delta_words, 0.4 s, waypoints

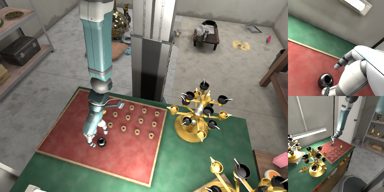R -163 637 298, 15 99 -9, -57 1 -82, 35, tips 15 13 125, 16 81 126, 6 44 74. Base. Camera 700, 3 77 64, 100 -3 0

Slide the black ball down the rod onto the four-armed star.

R right 3 down 33 near 2 tipnear 1 close 1t500500500m500500500 B500500500
